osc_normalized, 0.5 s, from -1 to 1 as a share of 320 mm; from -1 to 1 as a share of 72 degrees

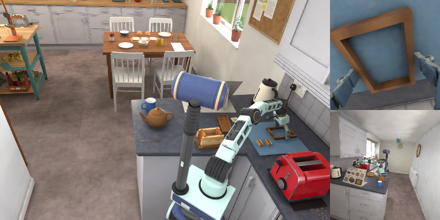R 779 -198 942, 29 -29 -91, 69 72 -1, 113. Base. Camera -787 -167 2020, 69 42 -59, 56 -82 7

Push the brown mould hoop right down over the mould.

[-0.009, 0.003, 0.076, -0.005, -0.023, 0.007, -0.48, 0.000, 0.000, 0.000]
